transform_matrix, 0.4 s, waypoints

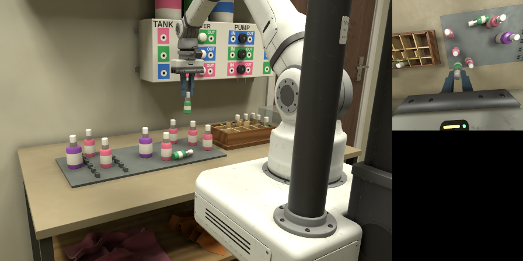R 672 -69 195, -1 0 -100, 1 100 0, 17. Base. Camera -368 515 382, 83 -50 -26, -51 -86 2
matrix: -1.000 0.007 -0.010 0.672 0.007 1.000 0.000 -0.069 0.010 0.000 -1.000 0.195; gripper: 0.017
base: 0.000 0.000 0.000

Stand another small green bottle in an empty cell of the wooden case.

matrix: -1.000 0.008 -0.011 0.665 0.008 1.000 -0.004 -0.237 0.010 -0.004 -1.000 0.187; gripper: 0.000
